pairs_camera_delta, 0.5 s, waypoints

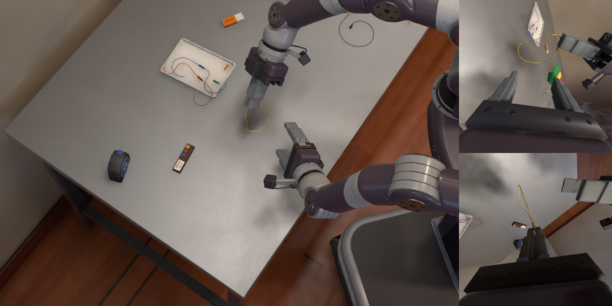R 53 -119 1586, -32 81 49, 50 59 -64, 4. L 136 -30 1590, -28 -61 74, 21 -79 -57, 69. Camera 1590, 0 -39 -92

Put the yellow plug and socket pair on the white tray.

R: position x=-54 y=-85 z=+56 rotation rx=+8.9 ry=+15.4 rz=+17.1 grip=-4 | L: position x=+3 y=+44 z=-6 rotation rx=-2.6 ry=+0.9 rz=-0.7 grip=+25
